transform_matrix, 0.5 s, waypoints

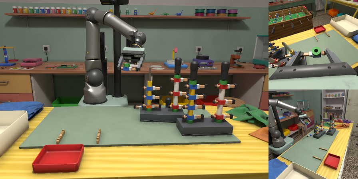R 403 217 238, 78 -27 -57, -32 -95 0, 88. Base. Camera 1364 186 393, -96 6 -27, 6 100 1
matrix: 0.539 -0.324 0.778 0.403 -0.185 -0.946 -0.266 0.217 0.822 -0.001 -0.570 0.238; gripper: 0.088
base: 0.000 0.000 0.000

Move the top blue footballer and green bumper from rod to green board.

matrix: 0.518 -0.433 0.738 0.393 -0.246 -0.902 -0.356 0.204 0.820 0.003 -0.573 0.092; gripper: 0.078
